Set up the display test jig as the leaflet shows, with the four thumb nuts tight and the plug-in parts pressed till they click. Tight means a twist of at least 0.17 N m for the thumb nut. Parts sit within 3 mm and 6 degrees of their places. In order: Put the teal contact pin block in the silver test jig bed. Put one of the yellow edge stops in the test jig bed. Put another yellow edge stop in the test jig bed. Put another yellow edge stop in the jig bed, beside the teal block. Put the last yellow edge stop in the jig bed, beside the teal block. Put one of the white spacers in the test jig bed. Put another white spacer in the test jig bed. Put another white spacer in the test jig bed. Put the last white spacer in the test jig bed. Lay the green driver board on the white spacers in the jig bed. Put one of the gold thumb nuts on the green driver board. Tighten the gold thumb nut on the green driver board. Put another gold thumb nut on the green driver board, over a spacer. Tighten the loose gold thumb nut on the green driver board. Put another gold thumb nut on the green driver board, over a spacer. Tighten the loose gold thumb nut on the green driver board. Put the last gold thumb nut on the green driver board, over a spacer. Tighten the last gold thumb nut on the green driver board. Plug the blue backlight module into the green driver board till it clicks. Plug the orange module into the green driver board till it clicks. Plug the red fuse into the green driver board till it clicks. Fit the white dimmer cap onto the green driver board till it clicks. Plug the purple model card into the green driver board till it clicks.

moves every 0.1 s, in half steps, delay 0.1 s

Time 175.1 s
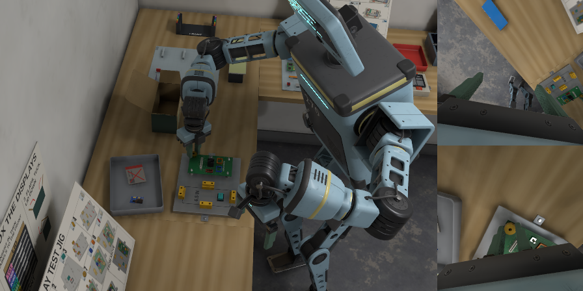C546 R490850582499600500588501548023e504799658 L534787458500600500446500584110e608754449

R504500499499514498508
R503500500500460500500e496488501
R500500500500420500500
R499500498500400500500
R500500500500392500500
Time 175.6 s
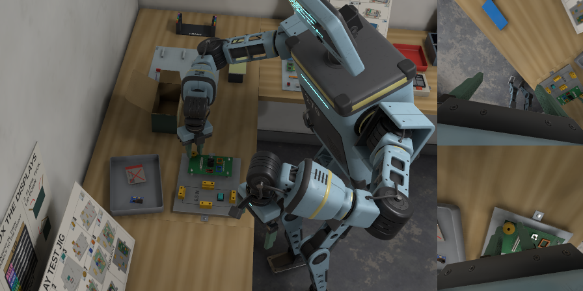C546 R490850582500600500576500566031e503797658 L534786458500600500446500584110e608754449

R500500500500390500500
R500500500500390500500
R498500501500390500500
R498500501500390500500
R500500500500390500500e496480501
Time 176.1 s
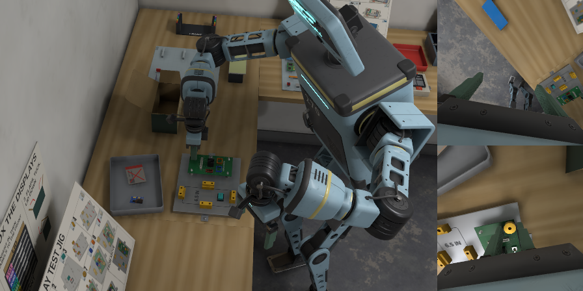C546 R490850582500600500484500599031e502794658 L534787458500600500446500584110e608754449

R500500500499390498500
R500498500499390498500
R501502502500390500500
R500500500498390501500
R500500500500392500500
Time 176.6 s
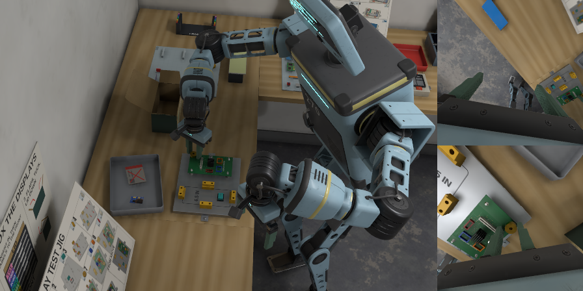C546 R490850582500600500408500538031e501790658 L534787458500600500446500584110e608753449

R500500500500392500500
R499498498500390500500
R500500500500390500500
R500500500499390498500e494484500
R500500500499390498500
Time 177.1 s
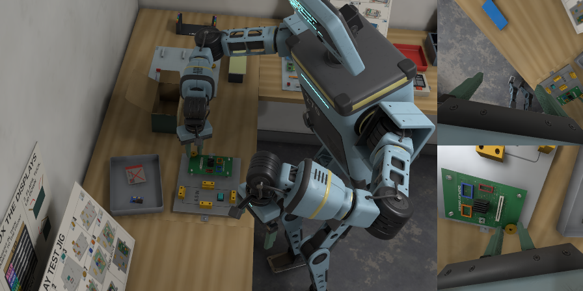C546 R490850582500600500419500442031e500787658 L534787458500600500446500584110e608754449

R500500500500390500500
R500500500500390500500
R500500500500390500500
R500500500500390500500
R500500500500390500500
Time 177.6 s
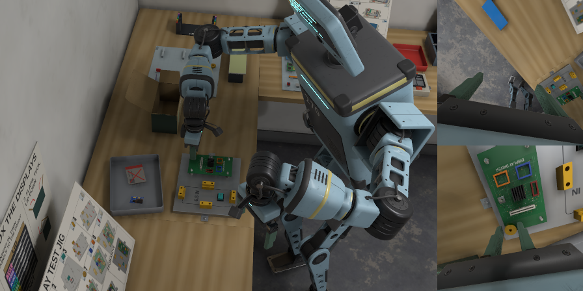C546 R490850582500600500507500400031e499784658 L534786458500600500446500584110e608754449

R500500500500394500500
R500498500500408500500e499486498
R500500500500428500500
R500500500500460500500
hold
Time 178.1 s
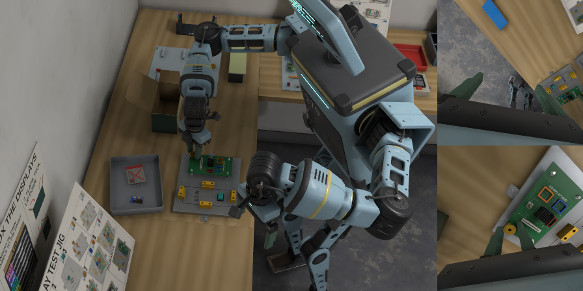C546 R490850582500600500578500437031e499782657 L534786458500600500446500584110e608753449

R500500500500498500500
hold
hold
R500500500500528500470
R500500500500558500500
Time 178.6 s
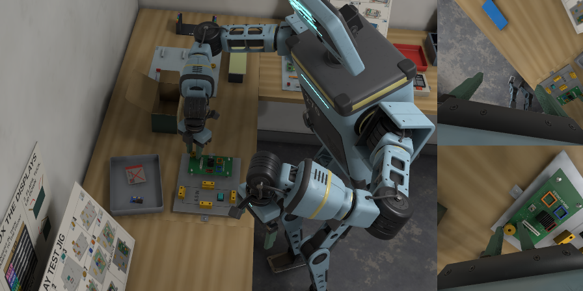C546 R490850582500600500578500437030e499782657 L534787458500600500446500584110e608753449

R502500499499584498500
R502500499500600500500
R502500499500608500500e500504500
R502500499500610500500
R500500500500610500500
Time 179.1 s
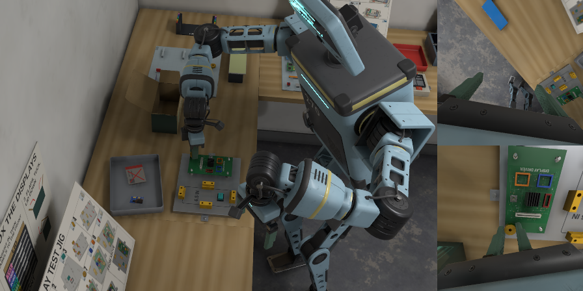C546 R490850582500600500504500400024e499784657 L534787458500600500446500584110e608754449

R501500502500608500500
R501500502500608500500
R501500502500610500500
R501500502500610500500
R503500503500610500500e503506503
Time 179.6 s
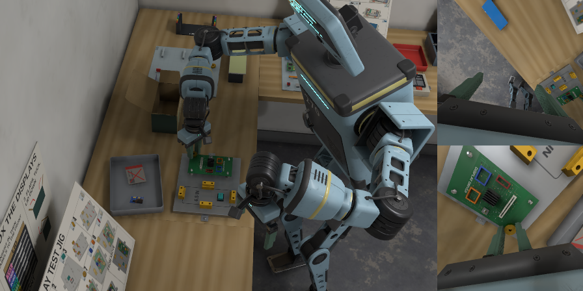C546 R490850582500600500417500444024e500788658 L534787458500600500446500584110e608754449

R503500503500610500500
R503500503500610500500
R503500503502610499500
R504500502502610499500
R505500503502608499500
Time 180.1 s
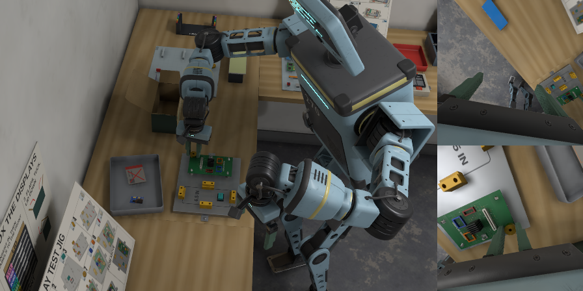C546 R490850582500600500409500541024e501791658 L534787458500600500446500584110e608753449

R505500503502604499500e501508502
R505500503502586499500
R507500502502564499500
R507500502502552499500
R507500502500550497500
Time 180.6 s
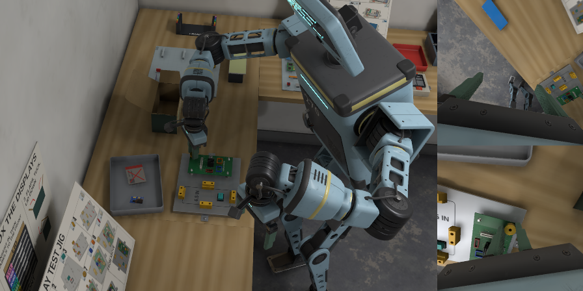C546 R490850582499600500465500593024e501793658 L534787458500600500446500584110e608754449

R507500502500550497500
R506500500502550499500
R506500500502552499500
R506500500500550497500
R506500500500536497500
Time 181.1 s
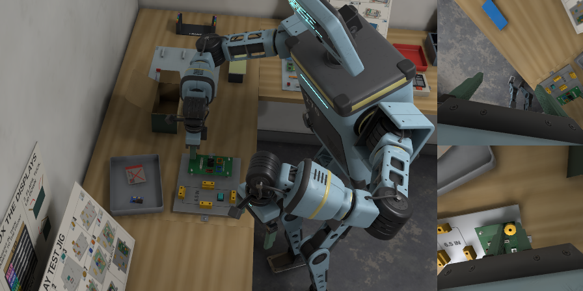C546 R490850582499600500511500599024e502795658 L534787458500600500446500584110e608754449

R506500500500524500500
R504500499500520500500
R503500500500518497500
R503500500500516497500
R501500502500518500500
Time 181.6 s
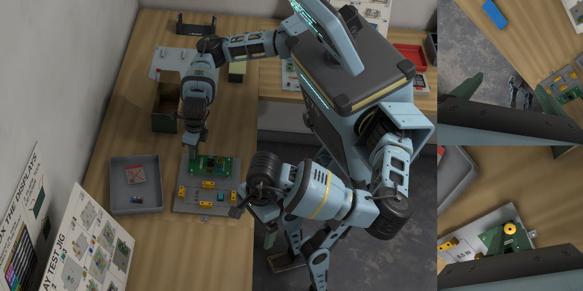C546 R490850582500600500532500595024e502796658 L534787458500600500446500584110e608754449

R501500502500532500500e500496500
R501500502500544500500
R500500503500550500500
R500500503502550499500
R500500503503552500500
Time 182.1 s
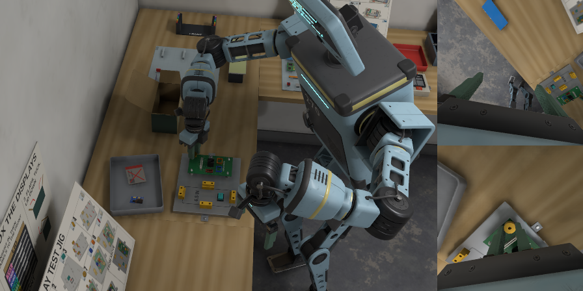C546 R490850582500600499562501579023e503797658 L534787458500600500446500584110e608753449

R500500500500496500500
hold
hold
hold
hold
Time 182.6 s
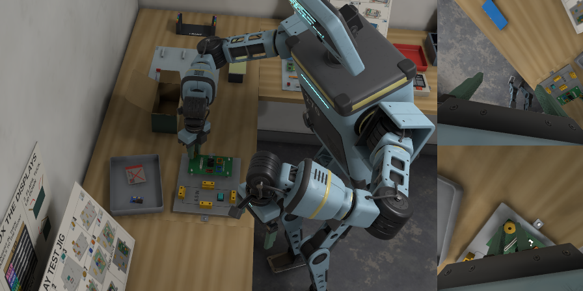C546 R490850582500600499565501576023e503797658 L534787458500600500446500584110e608753449

R501500502500498500510
R501500502500498500509
hold
hold
R499498498
R500482503500498500500
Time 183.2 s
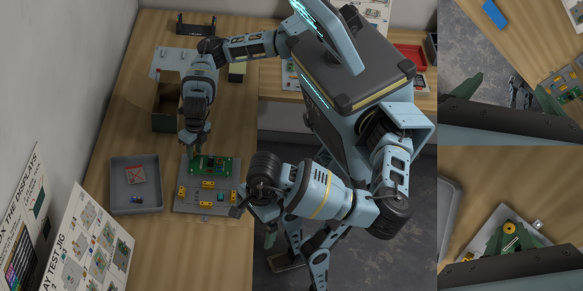C546 R490850582500600499564501577032e503797658 L534787458500600500446500584110e608753449

R501460510500494500500
R502452540500480500500
R507460573500464500505
R509476597500454500500
R509488607500452500500
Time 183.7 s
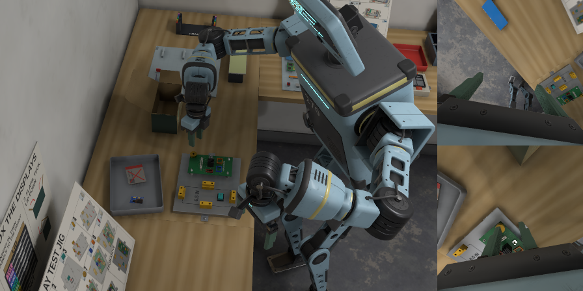C546 R492840596500600499544501590037e505791672 L534787458500600500446500584110e608753449

R509498610500450500500
R509500610500450500500
R511500609500450500500
R511500609500450500500
R509500610500450500500
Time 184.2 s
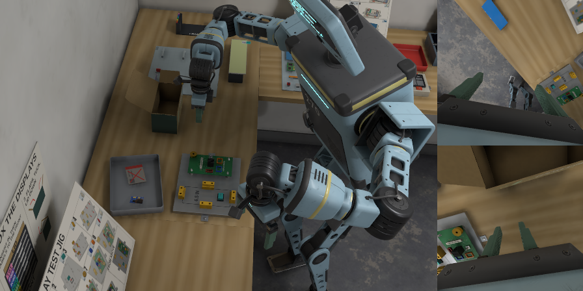C546 R494840625500600499499501600037e519784699 L534787458500600500446500584110e608753449

R509500610500450500500
R512500610502450499500
R512500610500450500500
R511500609500450500500
R511500609501450502500
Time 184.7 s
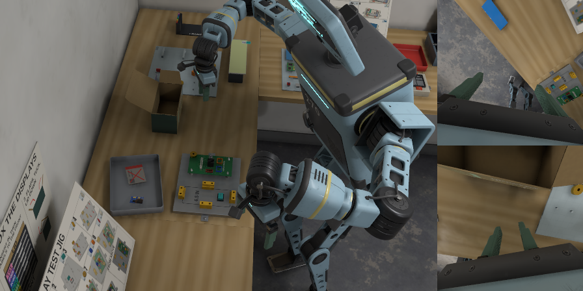C546 R497840655500600499455501589037e540771717 L534787458500600500446500584110e608753449

R512500610501450502500
R512500610500450500500e580460529
R512500610500450500500
R512500610500450500500
R512500610502448499500
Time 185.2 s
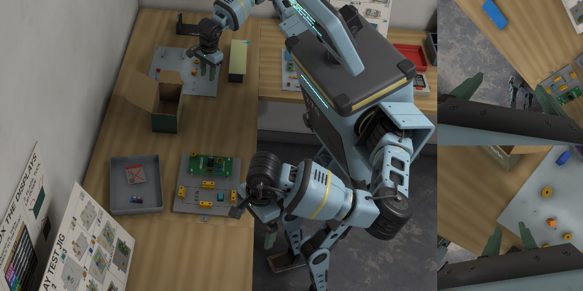C546 R500840684500600499420500560037e561760725 L534786458500600500446500584110e608754449

R511500609501448502500
R511504609501450502500e546482505
R512508607500450500500e541490505
R511524593500454500500
R508540574501458502500
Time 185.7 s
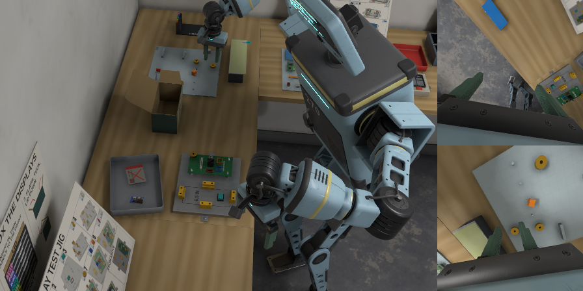C546 R503843713499600499402499518037e571755726 L534786458500600500446500584110e608753449

R506546545501472502500
R503544519500486500500
R500528503
R499512498
hold
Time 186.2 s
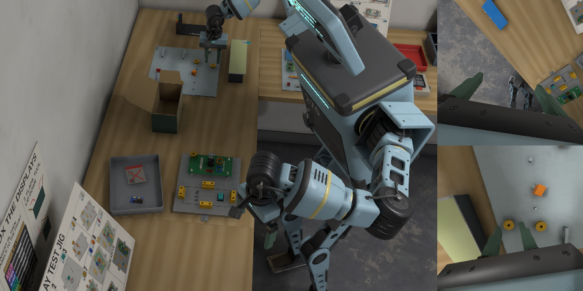C546 R503852718499600499400499505037e569757726 L534787458500600500446500584110e608753449

hold
R504510499502500499500
R507520499
R504522499
R500518500
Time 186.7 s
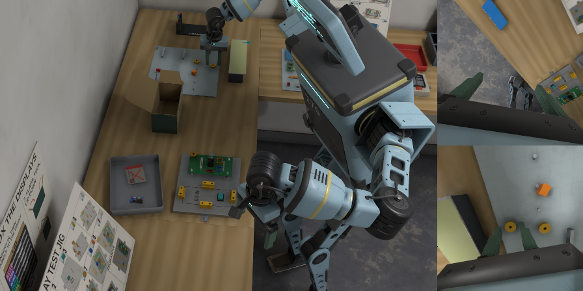C546 R504855718500600499400500505037e568757726 L534787458500600500446500584110e608753449

R500512500
hold
hold
R500498500500500500464
hold
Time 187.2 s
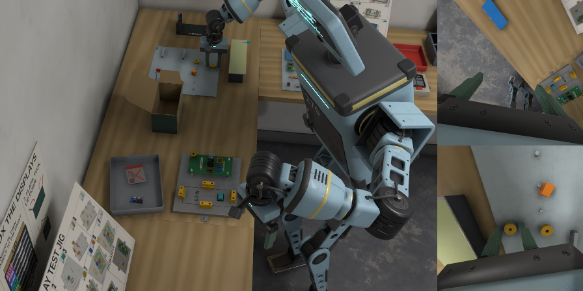C546 R504856718500600500400500505037e567758726 L534787458500600500446500584110e608753449

hold
hold
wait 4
R500478497500496500500
R499452493500490500500e523492502
R497434474500476500500e525492502
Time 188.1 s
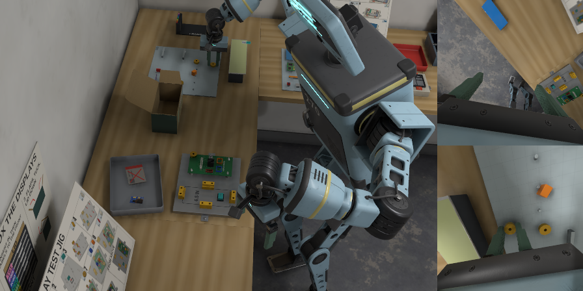C546 R504851718499600500400499502024e569756726 L534787458500600500446500584110e608753449

R493432451500460500500
R488450424500450500500
R485472405499446498500
R483490394499444498500
R484498391500446500500
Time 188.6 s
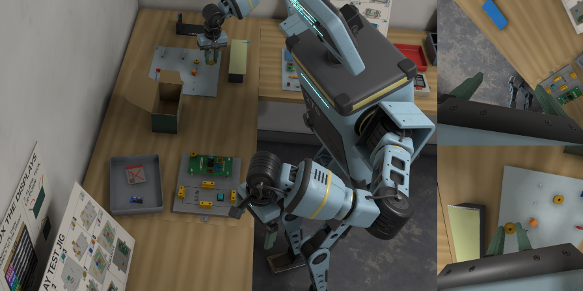C546 R501840697500600499409500458024e567757725 L534787458500600500446500584110e608753449

R484500391500446500500
R485500392500446500500
R483500394497446500500
R482500392497446500500
R483502394500446500500
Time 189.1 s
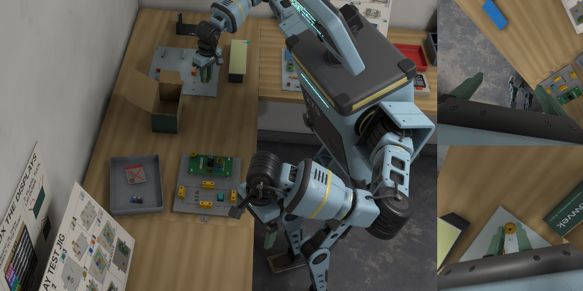C546 R497840668500600499441499419024e549766721 L534787458500600500446500584110e608753449

R485502392500448500500
R487500391498448501500
R489500391498446501500
R498500392500446500500e422542438
R509500393500446500500e426532434
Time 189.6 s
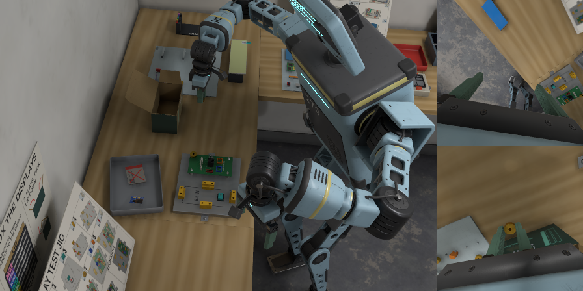C546 R494840642500600499483499401024e532777712 L534786458500600500446500584110e608753449

R520498394498446501500
R534500398498446501500
R544500400500446500500
R549500403500446500500
R551500405500446500500
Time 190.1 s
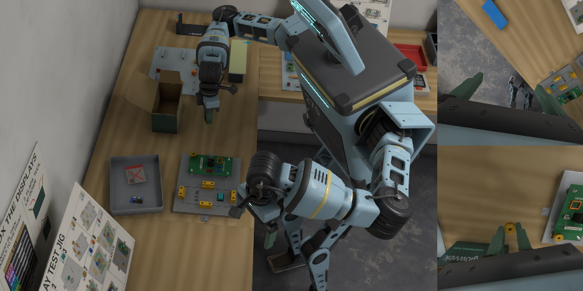C546 R504840612500600500538500407024e512787688 L534786458500600500446500584110e608753449

R551500405500446500500e453518407
R553500405500446500500
R552502406500448500500
R547508416498452501500
R540516430498460501500
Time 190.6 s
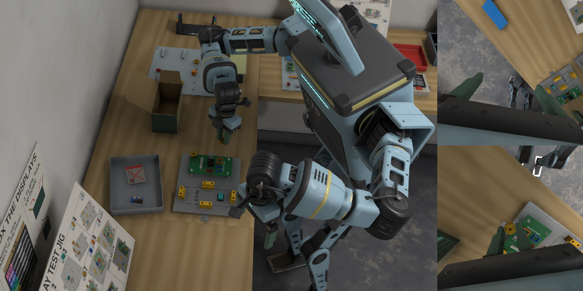C546 R518841587499600500577501436024e502792662 L534786458500600500446500584110e608753449

R527526454500474500500
R513532476500488500500
R504522492
hold
hold
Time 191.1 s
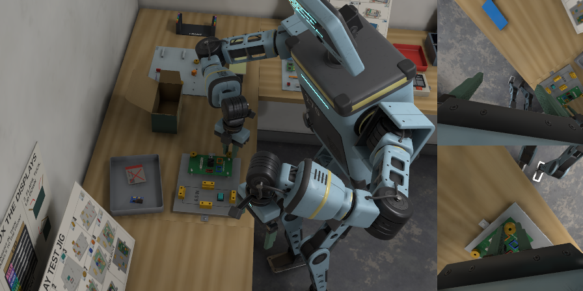C546 R521847580499600500584501446024e502796654 L534787458500600500446500584110e608754449

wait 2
R500504500
R497508500
R497510500
R498508501
R500510500
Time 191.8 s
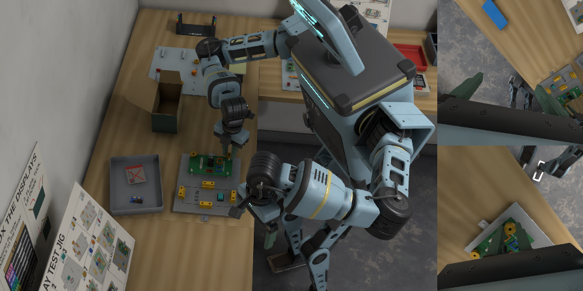C546 R521848580499600500584501446024e502796655 L534787458500600500446500584110e608754449

R500510500
R500510500
R500512500
R500500500
hold
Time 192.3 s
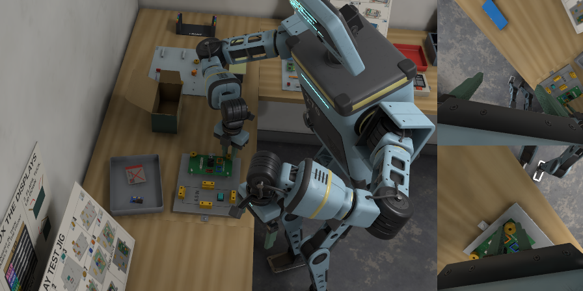C546 R521849580499600500584501446024e502797655 L534786458500600500446500584110e608754449

hold
hold
hold
hold
R502500499499524498500
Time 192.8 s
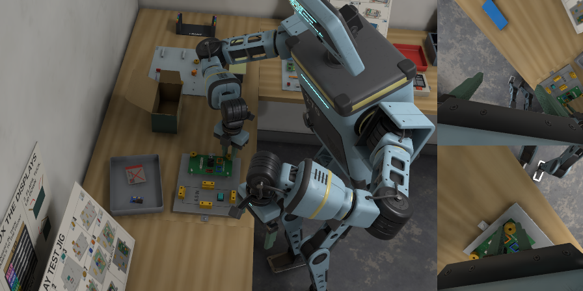C546 R521849580499600500584501446024e502797655 L534786458500600500446500584110e608754449

R500500500499554498500
R500500500499580498500
R500500500499596498500
R500500500499602498500
R500500500499604498500
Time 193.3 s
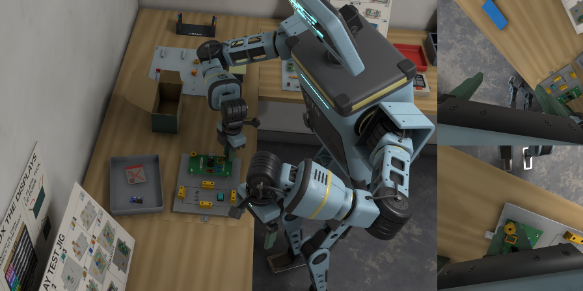C546 R521849581499600500536500407024e504801655 L534787458500600500446500584110e608754449

R500500500499604498500
R500500500497604500500
R500500500497604500500
R500500500497604500500e503504500
R500500500499604498500
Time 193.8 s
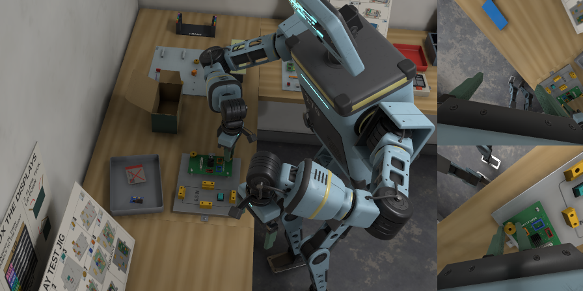C546 R521849581500600500444499417024e506806655 L534787458500600500446500584110e608754449

R500500500500604500500e499496498
R500500500500604500500e497494500
R500500500500604500500
R502500499500604500500e499500498
R502500499500604500500
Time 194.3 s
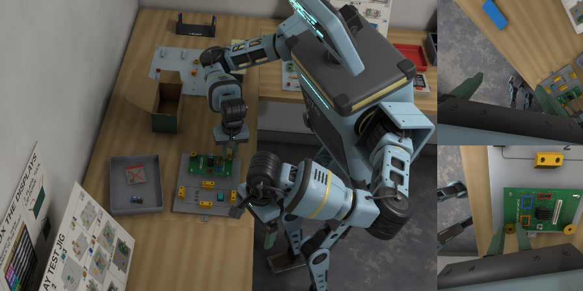C546 R521849581499600500400499499024e506806655 L534787458500600500446500584110e608754449

R502500499499604498500e499496498
R502500499499606498500e498494501
R502500499500606500500
R502500499499604498500e500500500
R502500499499604498500
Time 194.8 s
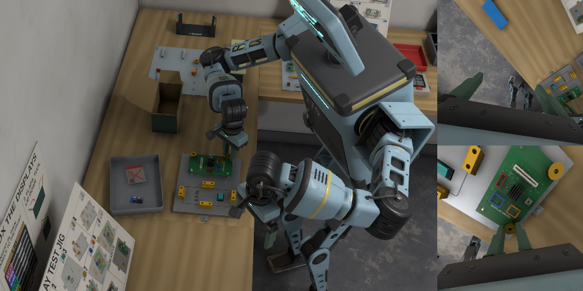C546 R521849581499600500443500582024e506806655 L534786458500600500446500584110e608754449

R502500499499604498500e499496498
R502500499499604498500e497494500
R502500499499604498500
R502500499499604498500
R502500499499602498500
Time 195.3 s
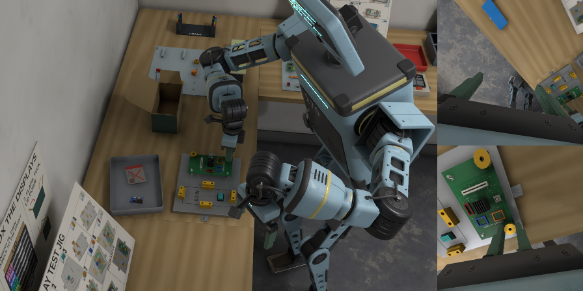C546 R521850581499600500535500594024e507808655 L534787458500600500446500584110e608754449

R502500499499588498500
R502500499500564500510
R502500499500512500507e500498500
R502500499500460500500
R498500501500420500500
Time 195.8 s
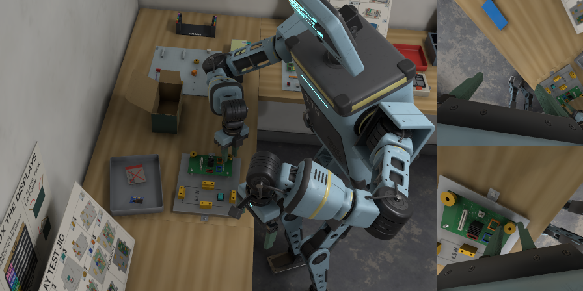C546 R521849580499600500574501568031e509810654 L534786458500600500446500584110e608753449

R498502501500400500500
R497500500500392500500
R500500500500390500500
R500498500500390500500
R500498500500390500500
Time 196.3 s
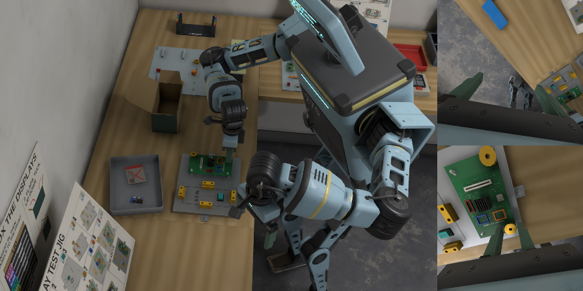C546 R521850580499600500489500599031e505804655 L534787458500600500446500584110e608754449

R500500500500390500500e487470500
R500500500500392500500
R500500500500392500500
R500500500500390500500
R500500500500390500500
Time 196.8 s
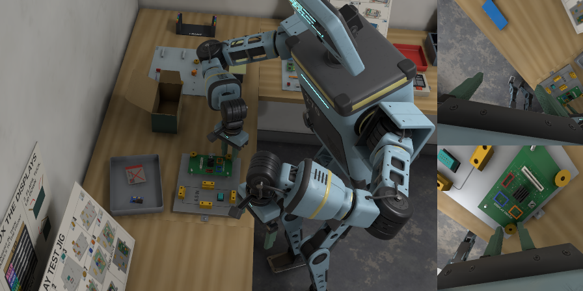C546 R521850580500600500410500543031e503797655 L534787458500600500446500584110e608753449

R500500500500392500500
R500500500500392500500
R500500500500390500500
R500500500500390500500e490474498
R500500500500390500500
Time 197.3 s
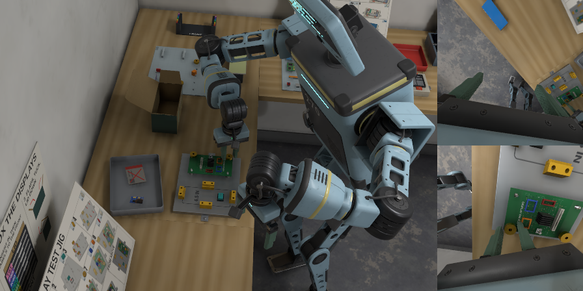C546 R521850580499600500416499446031e501792654 L534787458500600500446500584110e608754449

R500498500500390500500
R500498500500390500500
R500500500500392500500
R500500500500392500500
R501500502501390502500e496476495
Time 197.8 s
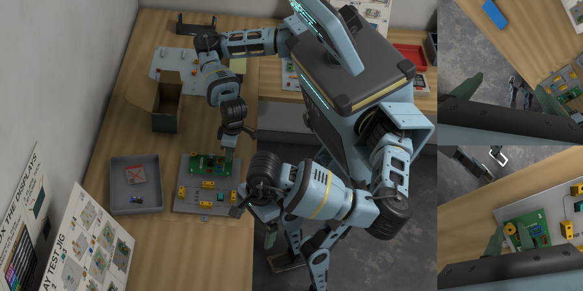C546 R521849580499600499491499400031e499788654 L534786458500600500446500584110e608754449

R500500500501390502500
R500500500500392500500
R500502500502392499500
R498498501500390500500
R500500500500392500500
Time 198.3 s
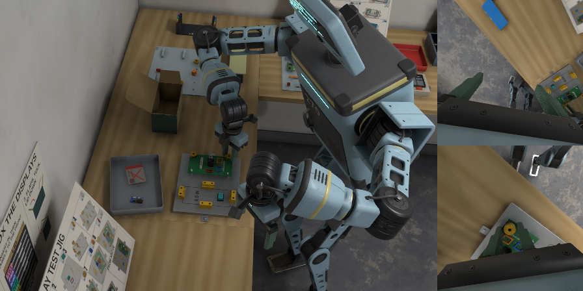C546 R521850580499600500585500448031e498782653 L534787458500600500446500584110e608753449

R500500500500408500500
R500500500501430502500
R500500500500460500500
R500500500500486500500
hold
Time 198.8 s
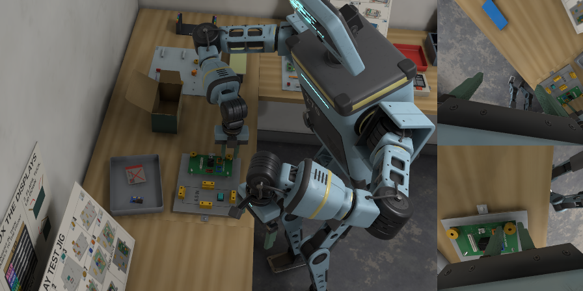C546 R521850580499600500600501509031e498780652 L534787458500600500446500584110e608753449

hold
R500500500500528500469e499496498
R500500500500558500500
R500500500500582500500
R500500500499598498500
